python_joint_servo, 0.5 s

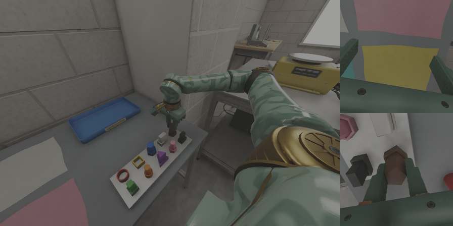R joints 107 71 -97 120 -124 104 -77, 443 -331 67, 0 -1 -100, 100 6 0, 27. L joints 131 63 -105 117 -112 115 -82, 451 296 180, -1 0 -100, -99 12 1, 110. Torso joints 216. Base. Camera 182 -60 460, 55 -54 -63, -70 -71 0
right.servo_j([1.868, 1.243, -1.699, 2.102, -2.166, 1.813, -1.342])
right.gripper.move(0.027)
left.servo_j([2.295, 1.097, -1.834, 2.039, -1.960, 2.006, -1.433])
left.gripper.move(0.110)
torso.move(0.216)
base.move(0.000, 0.000, 0.000)

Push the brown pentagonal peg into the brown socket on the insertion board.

right.servo_j([1.834, 1.247, -1.703, 2.100, -2.172, 1.767, -1.323])
right.gripper.move(0.000)
